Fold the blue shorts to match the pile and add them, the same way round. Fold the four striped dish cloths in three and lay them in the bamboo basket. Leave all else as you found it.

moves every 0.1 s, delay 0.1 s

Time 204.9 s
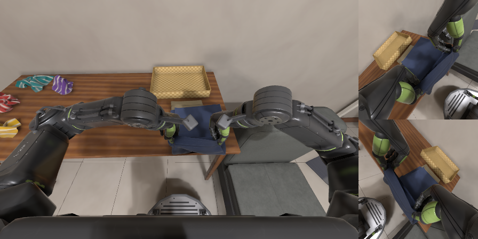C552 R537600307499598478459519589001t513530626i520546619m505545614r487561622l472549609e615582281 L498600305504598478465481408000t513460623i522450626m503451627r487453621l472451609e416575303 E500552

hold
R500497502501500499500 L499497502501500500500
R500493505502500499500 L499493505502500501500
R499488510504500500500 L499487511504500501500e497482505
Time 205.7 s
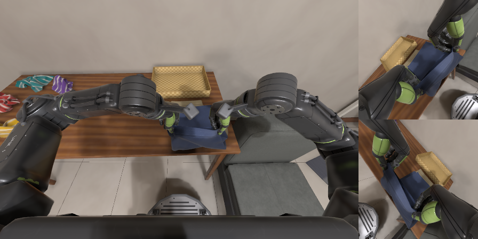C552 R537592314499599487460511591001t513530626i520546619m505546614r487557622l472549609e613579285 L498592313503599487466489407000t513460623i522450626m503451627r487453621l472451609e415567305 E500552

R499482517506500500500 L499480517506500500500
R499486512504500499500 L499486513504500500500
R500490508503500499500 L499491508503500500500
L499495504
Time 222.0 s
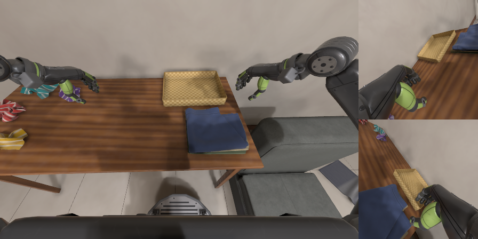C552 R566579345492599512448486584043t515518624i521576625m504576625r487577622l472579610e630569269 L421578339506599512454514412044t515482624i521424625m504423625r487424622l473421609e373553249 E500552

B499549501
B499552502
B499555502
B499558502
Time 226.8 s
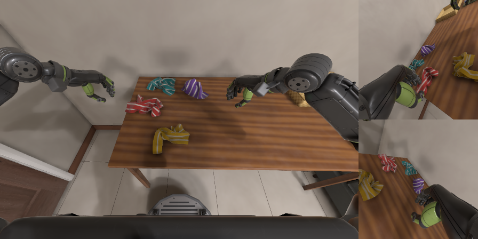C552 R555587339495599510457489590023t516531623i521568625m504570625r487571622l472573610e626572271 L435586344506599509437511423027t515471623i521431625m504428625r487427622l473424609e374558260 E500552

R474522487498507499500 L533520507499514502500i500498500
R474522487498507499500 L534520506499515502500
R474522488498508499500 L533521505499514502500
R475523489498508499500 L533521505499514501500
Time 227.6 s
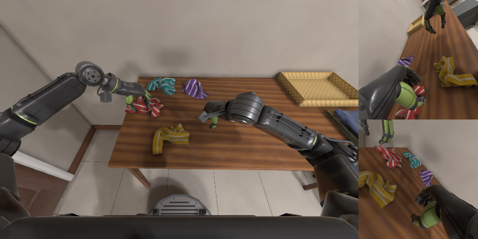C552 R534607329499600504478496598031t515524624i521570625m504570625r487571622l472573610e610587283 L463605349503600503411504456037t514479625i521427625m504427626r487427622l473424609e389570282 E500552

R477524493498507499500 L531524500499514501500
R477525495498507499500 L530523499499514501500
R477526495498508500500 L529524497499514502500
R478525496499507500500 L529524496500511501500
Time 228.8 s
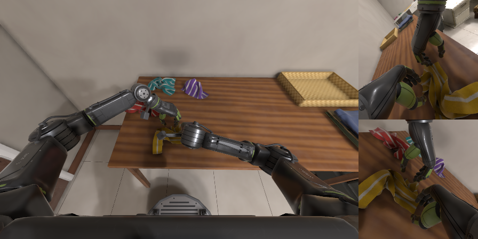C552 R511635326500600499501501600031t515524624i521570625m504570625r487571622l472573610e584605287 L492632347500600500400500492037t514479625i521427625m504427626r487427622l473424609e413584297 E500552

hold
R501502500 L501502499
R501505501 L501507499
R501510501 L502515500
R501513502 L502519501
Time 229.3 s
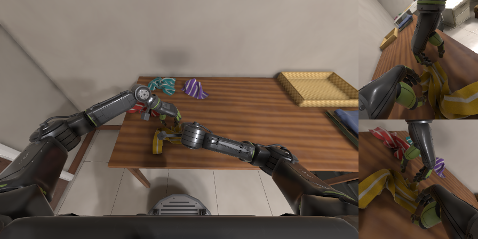C552 R511636326500600499501501600031t515524624i521570625m504570625r487571622l472573610e584605286 L492634347500600500400500492037t514479625i521427625m504427626r487427622l473424609e413584297 E500552

R501512502 L501517500
R501508501 L501510500501501500500
L501504499
R500500499
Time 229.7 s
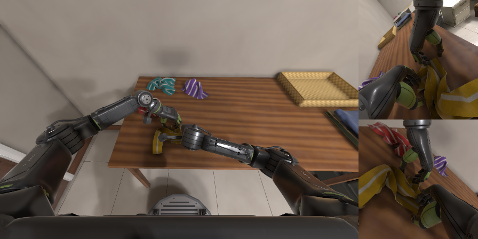C552 R511641327500600499501501600031t515524624i521570625m504570625r487571622l472573610e585607285 L493641347500600500400500493037t514479625i521427625m504427626r487427622l473424609e415588296 E500552

hold
hold
L500500499
R500501499 L500501499
R500502499 L500502500
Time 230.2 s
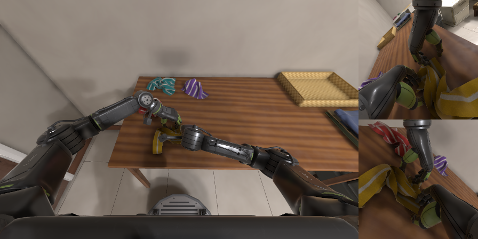C552 R511641327500600499501501600031t515524624i521570625m504570625r487571622l472573610e585607284 L493641347500600500400500493037t514479625i521427625m504427626r487427622l473424609e415588296 E500552

R500504499 L500504500500499500500
R499505499500501500500 L500505499
R499504499 L500504499
R501499499500500500500 L500498499
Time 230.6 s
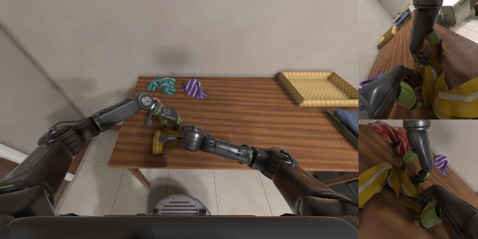C552 R511643327500600500501500600031t515524624i521570625m504569625r487571622l472573610e585607284 L493643347500600500400500492037t514479625i521427625m504427626r487427622l473424609e416589296 E500552

Ri500501501
hold
hold
hold
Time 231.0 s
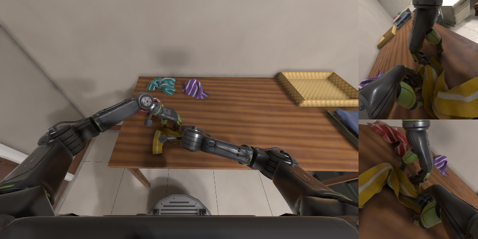C552 R511643327500600500501500600031t515524624i521570626m504570625r487571622l472573610e585607284 L493643347500600500400500492037t514479625i521427625m504427626r487427622l473424609e416589296 E500552

hold
R500500499
R500500499499500500500 L501500500
R500501499 L501501500
R500502499 L500502499
L500502499
L500503499
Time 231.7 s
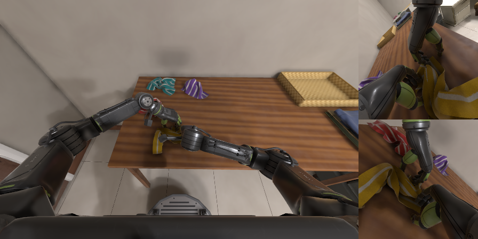C552 R511643328500600499501501600031t515524624i521570626m504569625r487571622l472573610e585607284 L493643348500600500400500492037t514479625i521427625m504427625r487427622l473424609e416589296 E500552

hold
Rm501501500
Lt501500500m500499500
L499502499i500499501
Ri500501500m500501501 Li500498501
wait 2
Rt500503500i500497500m499497500r500496500l500497500 Lt500495500i500504500m500503500r500504500l500502500
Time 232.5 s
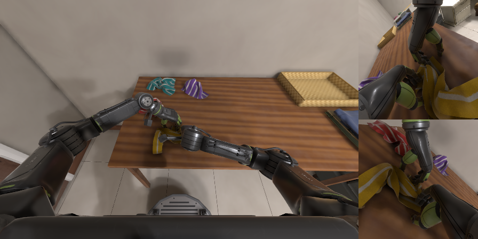C552 R511643328500600499501501600031t515524624i521570625m504570625r487571622l472573610e585607284 L493643348501600500400501492037t515479625i521428626m504427625r487427622l473424609e416589296 E500552

R500502499t500505500i500495500m500495500r500495500l500496500 Lt500494500i500506500m500505500r500505500l500504500
R500502500m500495500r500495500l501495499 Lt500494500i500506500m500505500r500505500l500504500
R500502501t500504500i500495500m500495500r500495500l501494499 Lt500495500i500507500m500505500r500505500l500504500
R500502501t500504500i500495500m500495500r500495500l500495500 L499503498t500495500i500507500m500505500r500505500l500504500
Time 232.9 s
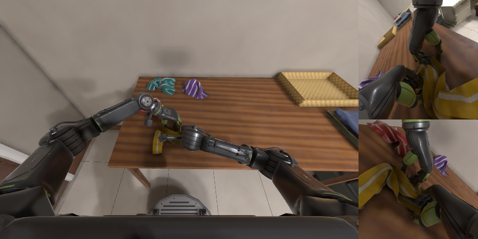C552 R511643328500600499501501600022t515528624i521566625m504565625r487565622l473568609e584607284 L493643348501600500400501492026t515473625i521432626m504432625r487432622l473428609e416589296 E500552

R500502501t500504500i500495500m500496500r500495500l500496500 Lt500495500i500507500m500505500r500505500l500505500
R500502501t500504500i500495500m500495500r500495500l500496500 Lt500495500i500508499m500505500r500505500l500505500
R500502501t500504500i500495500m500496500r500495500l500495500 Lt500495500i500508499m500505500r500505500l500505500
R500502501t500504500i500495500m500496500r500494500l500495500 L498502498t500495500i500507500m500505500r500505500l500506500
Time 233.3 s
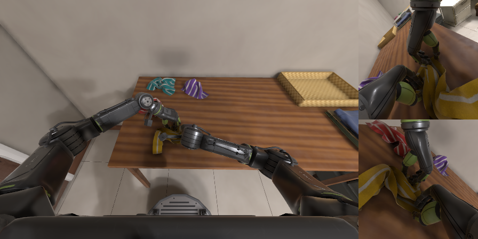C552 R511643330500600499501501600011t515533624i521560625m504559625r487559622l472562609e584607285 L493643348501600501400501492013t515467625i521440626m504438625r487439622l472434609e416589296 E500552

R500502501t500504500i500495500m500496500r500494500l500495500 Lt500495500i500505500m500505500r500505500l500506500
R500502501t500504500i500495500m500496500r500494500l500495500 L499503499t500494500i500506500m500505500r500506500l500506500
R500502501t500505500i500495500m500496500r500494500l500495500 L499503499t500494500i500507499m500505500r500506500l500506500
R500502501t500507499i500494499m500495500r500495500l500495500 Lt500493499i500508498m500505500r500506500l500506500
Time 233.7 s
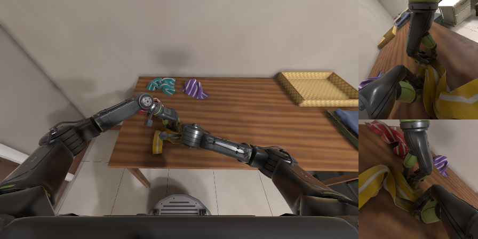C552 R511643331500600499501501600003t515536625i521554626m504554625r487551622l472555609e584607285 L493643348501600500400501492003t515463626i521446627m504444626r487445622l472442610e416589296 E500552

Rt499507499i500494499m500495500l500495500 Li500504499m500506500r500506500l500506500
Rt499507500m500495500 Lt500496498m500506499l500506500
Rt500507499m500496500 Lt500492497i499506498m500503498
R501502499t500508499 Lt502474490i498515494m501507496
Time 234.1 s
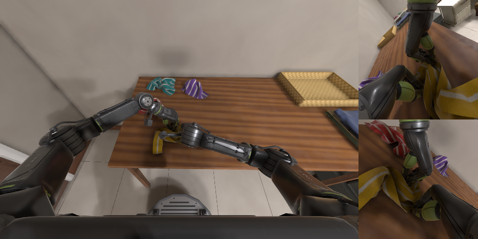C552 R511643331500600499501501600000t515540626i521550626m504549626r487547622l472549609e584607285 L493643348501600500400501492000t515463626i522448626m504448626r487452622l472449610e416589296 E500552

R501502499t502517494i499491497m500496498 L499502498t505459479i497523489m501511494r500501500
Rt504533484i498482492m501492495 Lt507452471i497528485m501513492
Rt507549471i497473485m502486492
hold
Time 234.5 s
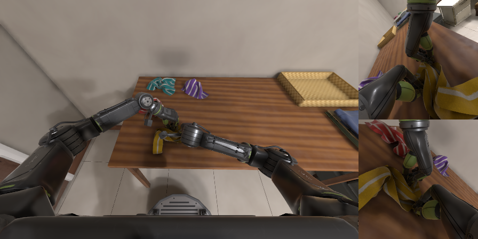C552 R511643331500600499501501600000t514545624i521550626m504547625r487547622l472549609e584607285 L493643348500600500400500492000t516461625i521448626m505449625r487453622l472451610e416589296 E500552

Ri496473485 Lm499513493
hold
hold
hold
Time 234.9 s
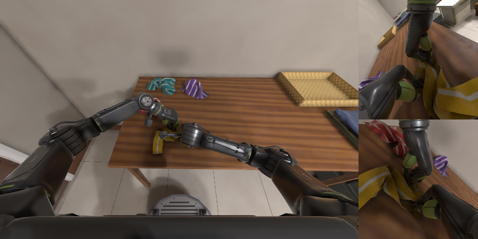C552 R511643331500600499501501600000t513549624i522549625m503546625r487548622l472549609e584607285 L493643348500600501400500492000t516461625i521447626m508449625r487453622l472451610e416589296 E500552

R502497498500498500500 L499499499
R504493498500496500500 L498495500
R508487498501492500500 L497488501500499500500
R511481496501489500500 L496481501500498500500
R513477495500487500500 L495477501500498500500
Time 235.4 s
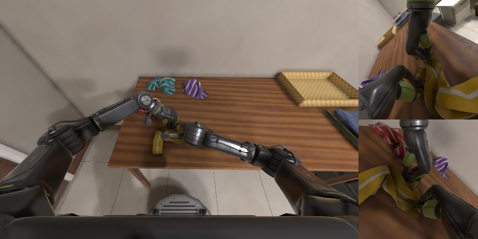C552 R513640330500600499495501600000t513549623i522549625m503546625r487547622l472549609e587605285 L492641348500600500400500492000t516461625i521447626m508449625r487453622l472451610e415588296 E500552

R514476495500487500500 L495476502500498501500
R513477496500487501500t502494501i499501500m501504500r500503500l501504500 L495476503
R512479496500488501500 L495478502499499500500
R509484497501491500500l500503500 L496484501499499500500
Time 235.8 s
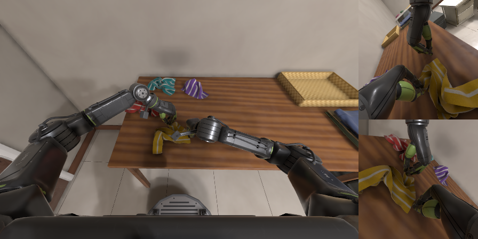C552 R518631328500600500476500597000t514548624i522551626m503547625r487548622l472550609e597599285 L490631349499600500401499489000t516461625i521447626m508449625r487453622l472451610e413584297 E500552

R506490498500495500500t501511494i499490496m500499499 L498490500500499500500
R503495498500497500500t502516492i499488495m500498499 L499495500500499500500
R501498499500499500500t501512494i499490496
Rt500504498i499495498m499500500 L500498499
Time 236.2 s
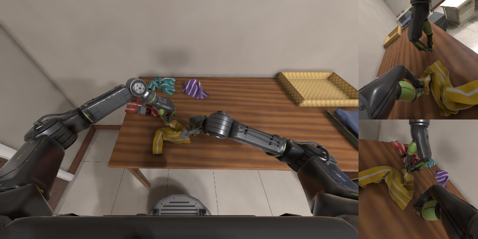C552 R521626328500600500467500594000t515547622i523552626m504548624r487550622l472553609e602595284 L489627349499600500401499487000t516461625i521447626m508449625r487453622l472451610e412582297 E500552

Rt500499500i499498499m499502501
Rt500499500 L500499499
hold
R499500500500501500500t500497500i500499500m499504501r500503500l500502500
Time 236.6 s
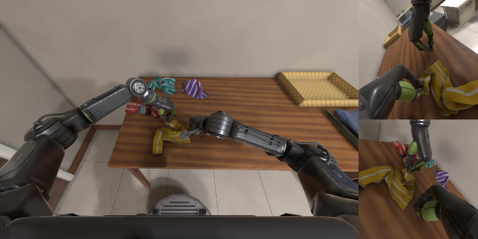C552 R521626328500600500467500594000t514546623i523553626m503549624r487550622l472553609e602595284 L489627349499600499401499487000t516461625i521447626m508449625r487453622l472451610e412582297 E500552

R498501500500502500500t499488501i500508501m499512502r500509500l499508501
R496504501500504500500t499477501i501518501m499519502r500519500l499516501
R494506503501506500500t500477501i500521500m501515500r501516500l500518500
R492508505501508500500t501485500i499514499m501513499e487506505
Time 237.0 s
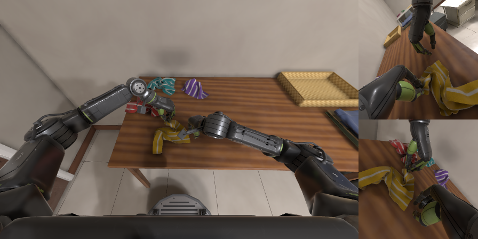C552 R520628329500600500471500596021t514529624i523565627m502564626r487564622l471565610e600597284 L489627349499600499401499487000t516461625i521447626m508449625r487453622l472451610e412582297 E500552

R491508505501509500500t501494500r500506500l501507499
R491509505501510500500i499501499
R491509505501509500500m501501500
R491509505501509500500t500501500
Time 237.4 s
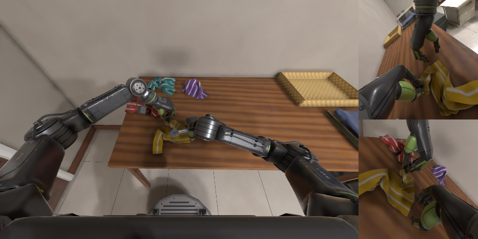C552 R516632331500600501484499599040t514519624i522574625m503573625r488573622l472575609e594600286 L489627349499600499401499487000t516461625i521447626m508449625r487453622l472451610e412582297 E500552

R492508505501509500500t501501501i499499500
R493507503501508500500
R495505502501505500500
Rt500501500
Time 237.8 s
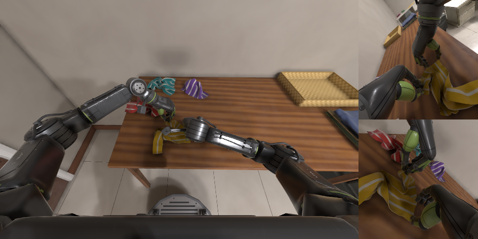C552 R513635333500600502496498600038t515520625i521573625m504573625r487573622l472575609e587603287 L489627349499600499401499487000t516461625i521447626m508449625r487453622l472451610e412582297 E500552

R500500500500501500500
R500499499
hold
hold
hold
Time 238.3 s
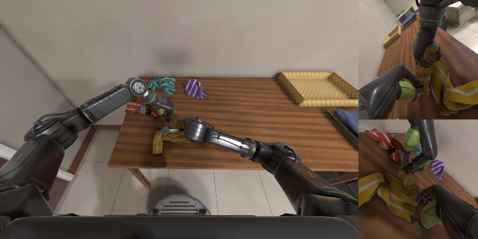C552 R513636334500600502498498600038t515521625i521573625m504573625r487573622l472575609e586604287 L489627349499600499401499487000t516461625i521447626m508449625r487453622l472451610e412582297 E500552

R500504499
R500509500501500500500
R501511500
R501509499
R501505499
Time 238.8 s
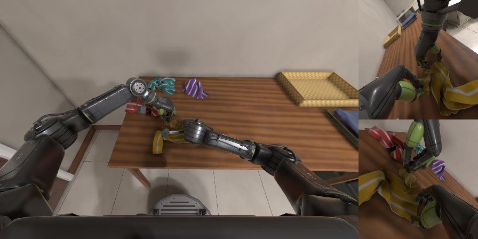C552 R513639334500600503498497600038t515521625i521573625m504573625r487573622l472575609e586605286 L489627349499600499401499487000t516461625i521447626m508449625r487453622l472451610e412582297 E500552

hold
R500500499
hold
hold
hold
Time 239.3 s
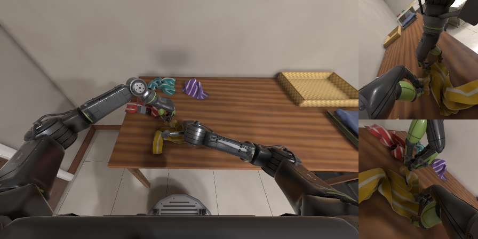C552 R513641334500600503498497600038t515521625i521573625m504573625r487573622l472575609e586605285 L489627349499600499401499487000t516461625i521447626m508449625r487453622l472451610e412582297 E500552

hold
R500501499
R500503499
R501504499500499500500
R501504499
R501504499
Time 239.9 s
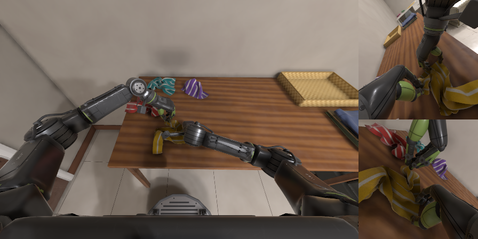C552 R513642334500600503497497600038t515521625i521573625m504573625r487573622l472575609e587606284 L489627349499600499401499487000t516461625i521447626m508449625r487453622l472451610e412582297 E500552

R500499499
hold
hold
hold
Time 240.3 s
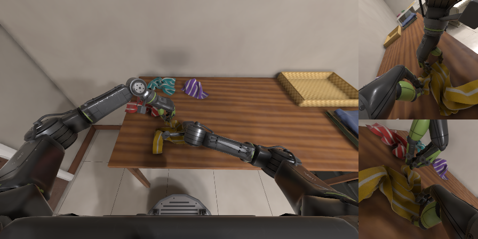C552 R512642334500600503497497600038t515521624i521573625m504573625r487573622l472575609e586606285 L489627350499600499401499487000t516461625i521447626m508449625r487453622l472451610e412582297 E500552

R501499499
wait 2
R500500499
R500502499
R500503499
R501503499
hold
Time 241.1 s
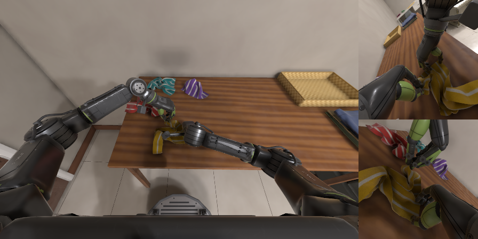C552 R512643334500600503497497600038t515521624i521573625m504573625r487573622l472575609e586606285 L489627350499600499401499487000t516461625i521447626m508449625r487453622l472451610e412582297 E500552

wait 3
Rt501500500
hold
hold
R501502499499500500500
R501502499497500500500
R501502500497500500500t501499500
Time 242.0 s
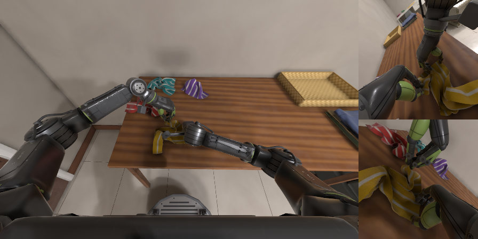C552 R513643334500600502497498600037t515521624i521573625m504573625r487573622l472575609e587606285 L489627350499600499401499487000t516461625i521447626m508449625r487453622l472451610e412582297 E500552

hold
R501503498499501499500t499500500
Rt499500500
hold
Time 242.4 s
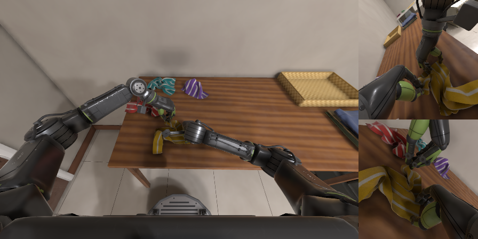C552 R513643334500600500497500600038t516520624i521573625m504573625r487573622l472575609e586606285 L489627350499600499401499487000t516461625i521447626m508449625r487453622l472451610e412582297 E500552

R501503499499500500500
hold
Ri500501501m500500501
hold
R501503498500500500500
R501503497503500500500
R501503497504500500500i500502500
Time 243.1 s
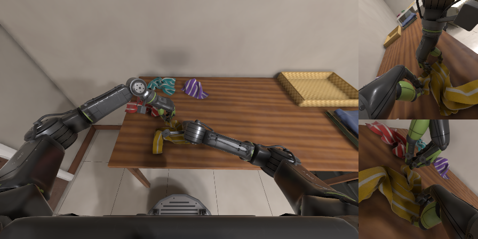C552 R512643334500600500497500600037t515520624i521572626m504572625r487573622l472575609e586606285 L489627350499600499401499487000t516461625i521447626m508449625r487453622l472451610e412582297 E500552

Rm500501500
hold
Ri500499500
R501502499
